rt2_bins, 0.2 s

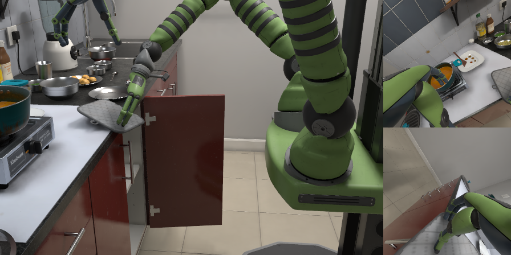R 651 -74 880, 45 11 -89, -12 99 6, 56, tips 18 5 146, 23 76 144, 6 77 144. L 648 173 1181, 0 0 -100, -100 0 0, 118, tips 15 27 141, 23 -110 144, 6 -110 144. Camera 283 1194 1363, 10 -92 -37, -99 -11 -1

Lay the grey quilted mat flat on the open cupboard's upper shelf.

0 128 128 129 128 128 128 135 127 130 128 128 128 128 128 127 128 128 128 128 128 128 128 0 128 128 128 128 128 128 128 128 128
